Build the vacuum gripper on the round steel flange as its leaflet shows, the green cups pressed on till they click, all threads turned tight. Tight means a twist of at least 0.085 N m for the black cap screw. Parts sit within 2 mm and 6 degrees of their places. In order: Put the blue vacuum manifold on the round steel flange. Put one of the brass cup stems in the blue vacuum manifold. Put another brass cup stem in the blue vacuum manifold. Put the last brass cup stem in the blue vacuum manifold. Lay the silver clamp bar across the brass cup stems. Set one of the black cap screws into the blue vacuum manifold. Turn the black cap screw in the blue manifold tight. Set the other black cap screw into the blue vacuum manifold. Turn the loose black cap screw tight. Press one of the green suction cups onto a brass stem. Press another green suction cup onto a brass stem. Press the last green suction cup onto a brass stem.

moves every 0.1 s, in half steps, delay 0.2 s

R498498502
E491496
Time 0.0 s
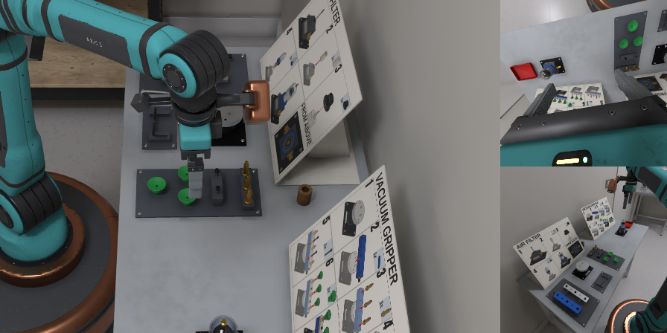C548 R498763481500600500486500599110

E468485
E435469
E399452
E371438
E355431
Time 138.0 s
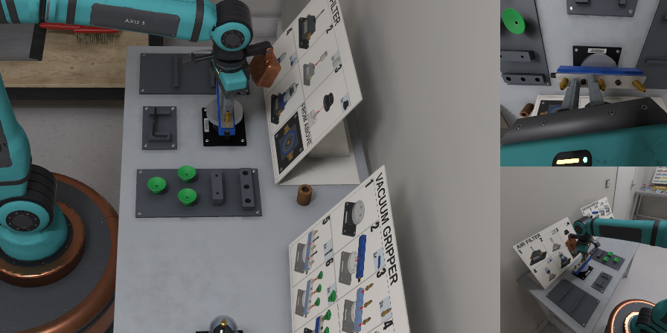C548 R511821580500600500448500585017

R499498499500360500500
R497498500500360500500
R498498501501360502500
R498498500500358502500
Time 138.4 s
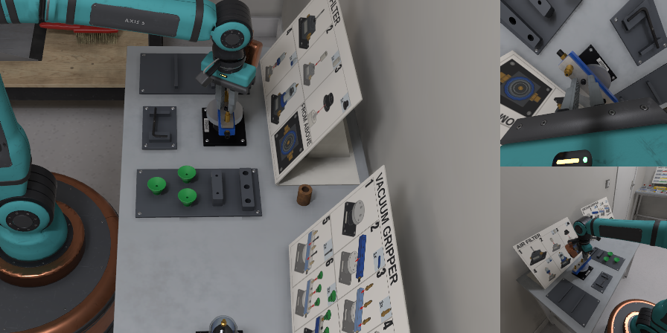C548 R511821580500600500405500531017

R500498500500358500500
R498498500500360500500
R498498499500368500500
R497498501500404500500
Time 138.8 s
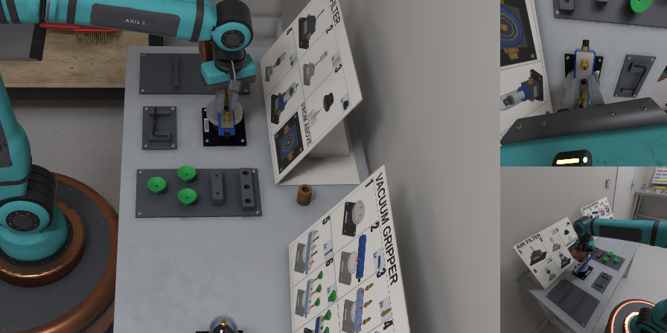C548 R511822580500600500412500453017

hold
R497498500500482500500
hold
hold
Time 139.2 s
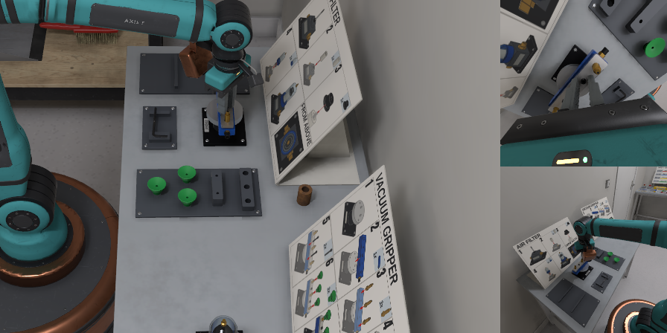C548 R511822580500600500447500415017

hold
R500498500500500500483
hold
hold
hold
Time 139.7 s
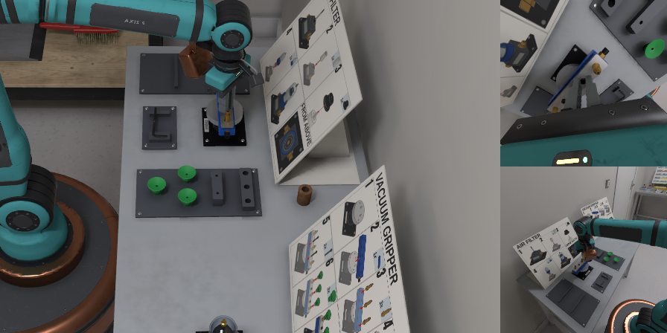C548 R511822580500600500447500415008

R497498499500524500500
R497498499500568500500
R497498499500608500500
R499498498500632500500
R499498499500638500500
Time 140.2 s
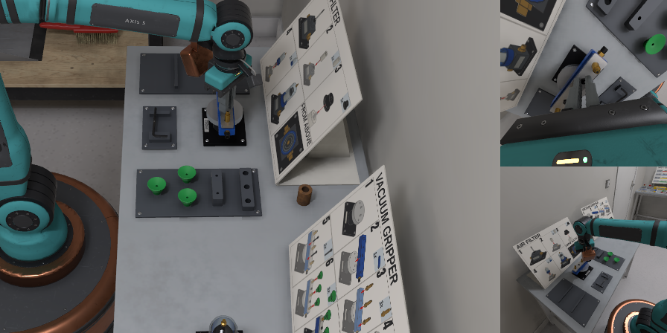C548 R511822580500600500438500422008

R498496499500640500500
R496496499500640500500
R496496497500642500500
R496496498500642500500
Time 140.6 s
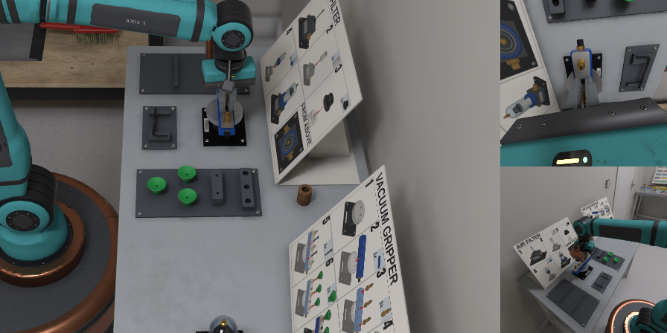C548 R511822580500600500401500487008

R498496499498642501500
R496496497498640501500
R496496498498640501500
R496496499498640499500
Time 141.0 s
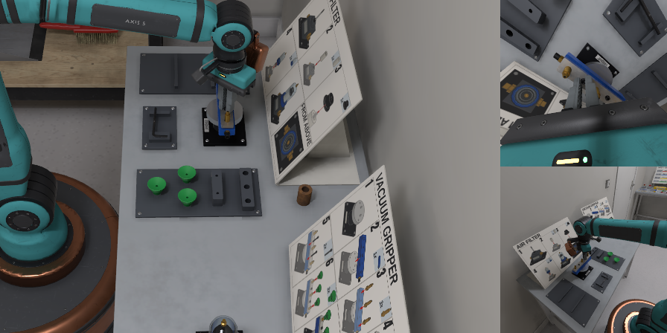C548 R511822580500600500429500570008

R496496500498642499500
R496496499498642499500
R496496500500642502500
R496496498500642502500
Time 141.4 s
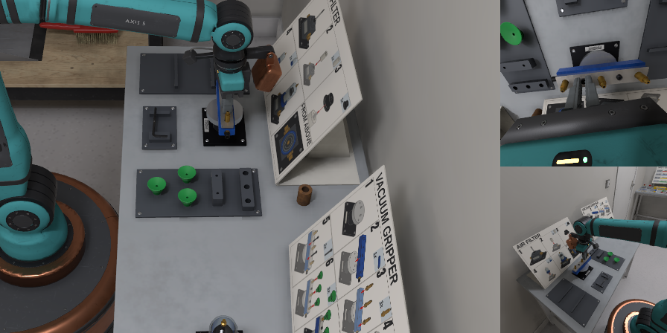C548 R512822580500600500501500600008

R496496499501640502500
R496496500500640500500
R496496501500640500500
R496496502499642502500
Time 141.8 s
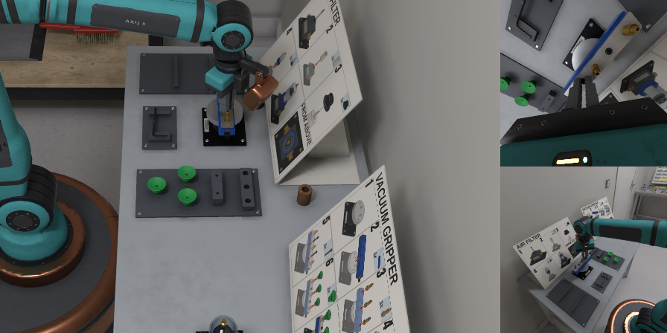C548 R512822580500600500566500575008

R496496500499642502500
R496496501500642502500
R496496502500640500500
R496496501500640500500
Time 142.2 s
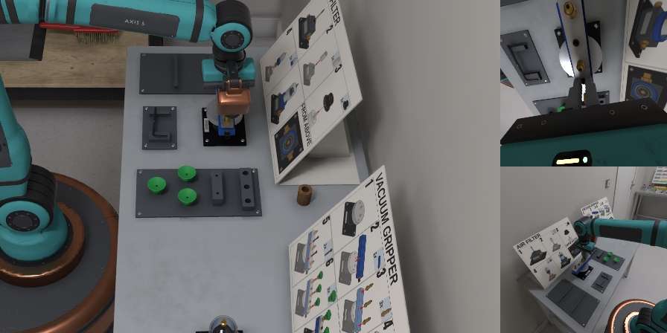C548 R511822580500600500600500495008

R496496501500640500500
R498496501501616502500
R497496500501574501500
hold
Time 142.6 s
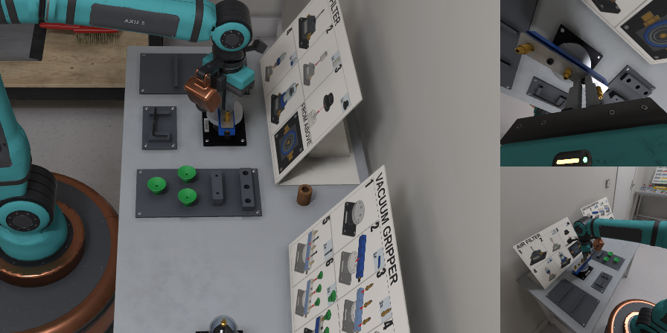C548 R511822580500600499573499431008

hold
hold
hold
hold
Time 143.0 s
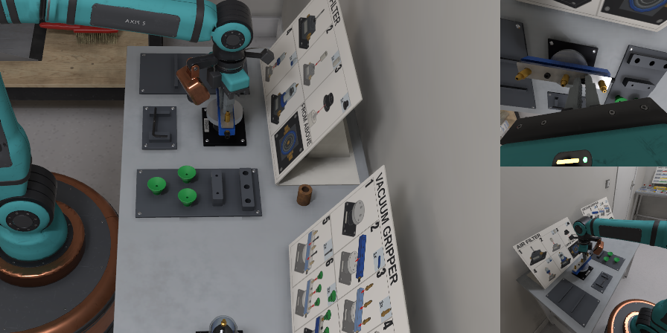C548 R511822580500600500547500412008

hold
hold
R498494499
hold
hold
R498494499500500500510
R498494499500500500509
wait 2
R497498501500476500500
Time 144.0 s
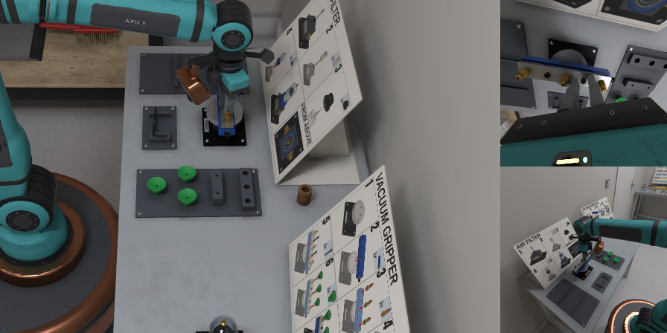C548 R511821580500600500547500412017

R497498501500434500500
R497498501501392498500
R498498499501370498500
R499498499500362500500
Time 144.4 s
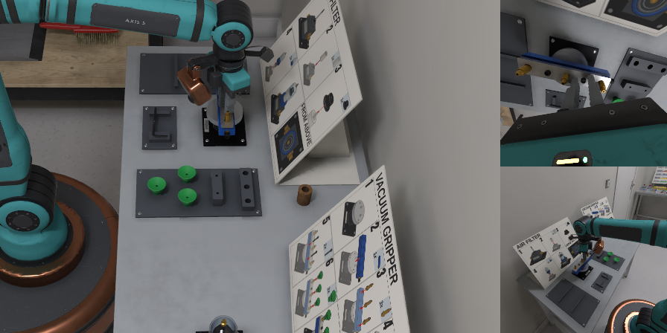C548 R511821580499600500557500418017

R497498499500360500500
R498498501500358500500
R498498500500360498500
R498498500500360498500
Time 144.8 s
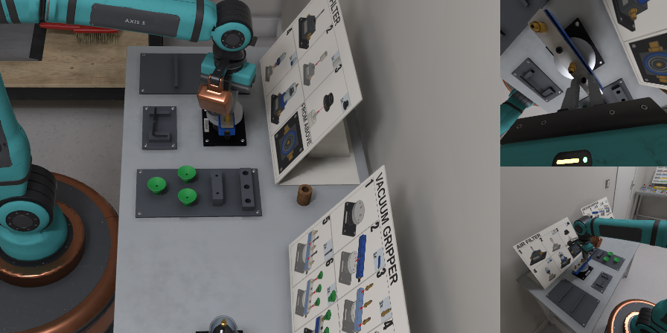C548 R511821580499600500600501490017

R498498500500360498500
R498498499500360500500
R498498499500360500500
R497498500500360500500
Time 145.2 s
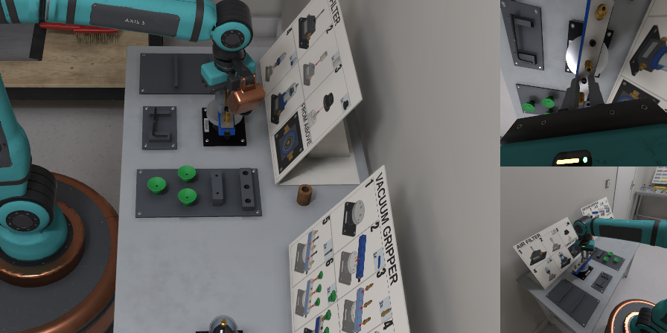C548 R511821580500600500582500557017

R497498499502358499500
R497498499502358499500
R498498500500360500500
R498498500500360500500
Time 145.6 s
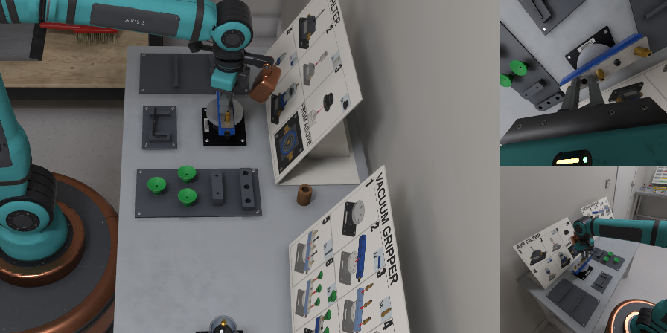C548 R511821580500600500506500600017

R498498500500360500500
R498498499500360500500
R498498499500360500500
R499498501500360500500
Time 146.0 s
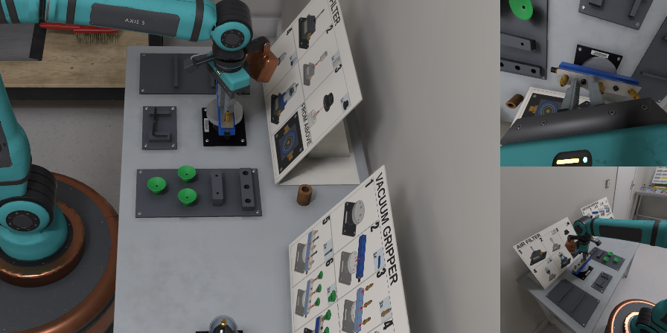C548 R511821580500600500440500580017

R498498501501360502500
R498498501501360502500
R498498498500360500500
R498498500500358500500
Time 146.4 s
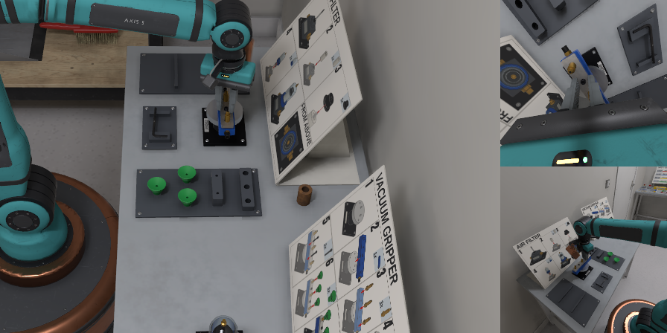C548 R511821580500600499401500512017

R498498499500358500500
R500498500500384500500
R500498500500426500500
hold
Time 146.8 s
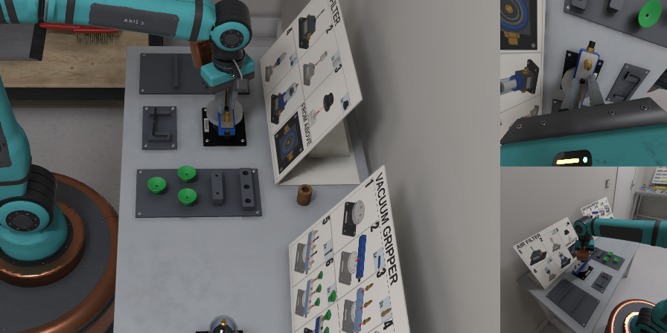C548 R511821580500600500430500429017

hold
R497498499
hold
hold
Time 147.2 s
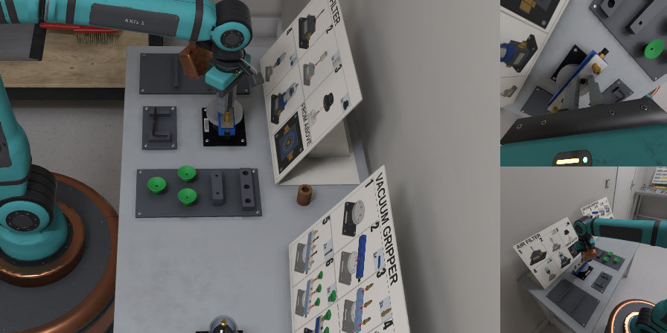C548 R511821580500600500447500415017

hold
hold
hold
R498500501
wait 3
R499498498500500500483
hold
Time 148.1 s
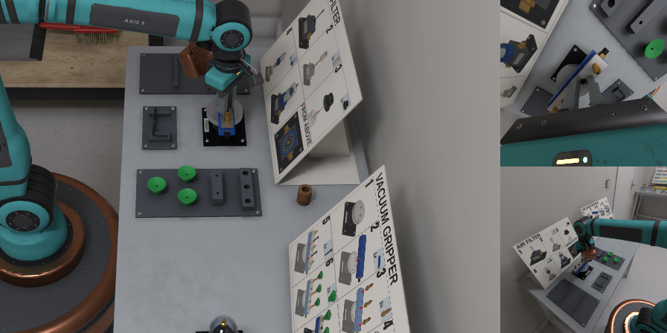C548 R511822580500600500447500415017

hold
hold
R497498499500508500500
R497498499500542500500
R496498498500580500500
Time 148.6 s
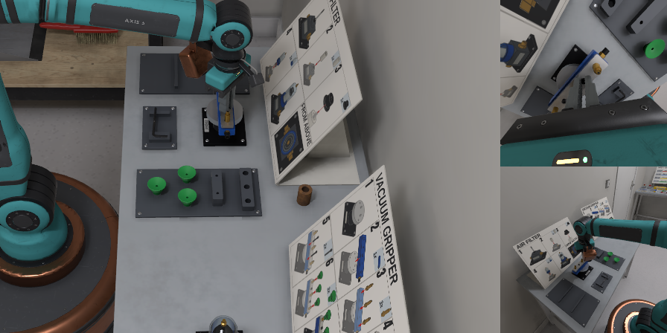C548 R511822580500600500447500415008

R498498497500612500500
R497498497500624500500
R497498498500628500500
R496498498500628500500
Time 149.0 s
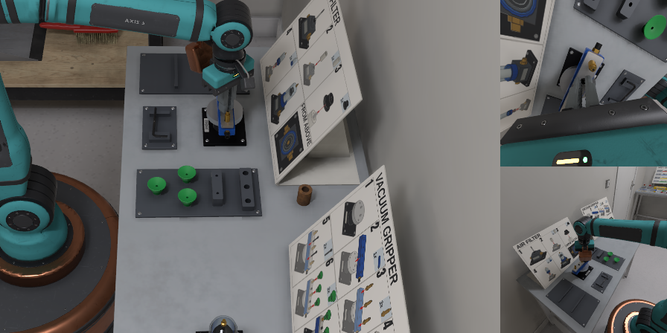C548 R511822580500600500416500446008

R497498497500630500500
R496498498500628500500
R496498496500612500500
R495498497500594500500
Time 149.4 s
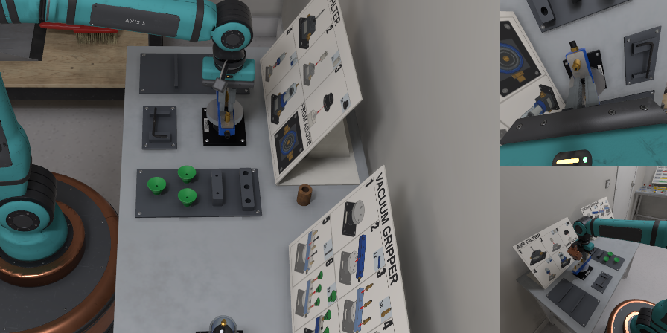C548 R511822580500600500401500516008

R497498497498580501500
R496498498498576501500
R496498498498574501500
R496498498500574500500
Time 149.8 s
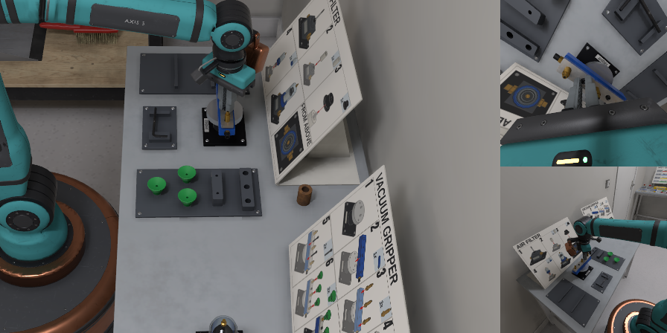C548 R511822580500600500420500560008

R494498498500574500500
R495498497500572500500
R495498497499552502500
hold
